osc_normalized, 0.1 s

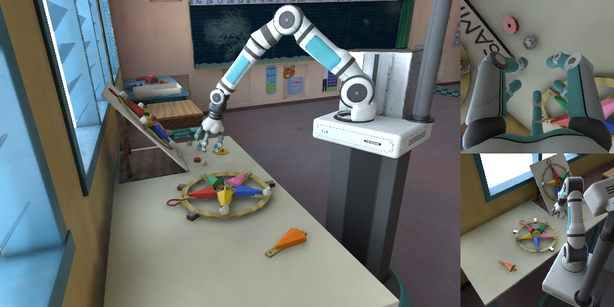R 370 -535 118, 14 -25 -96, 41 89 -17, 61, tips 0 -39 147, 37 -12 147, 23 32 147, -23 31 146, -37 -12 147. Base. Camera 1126 566 610, -58 -72 -37, -77 64 -5

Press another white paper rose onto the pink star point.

[-0.005, -0.111, -0.050, 0.032, 0.024, -0.015, 0.22, 0.000, 0.000, 0.000, 0.000, 0.000, 0.000, 0.000, 0.000, 0.000, 0.000, 0.000, 0.000, 0.000, 0.000, 0.000, 0.000, 0.000, 0.000]
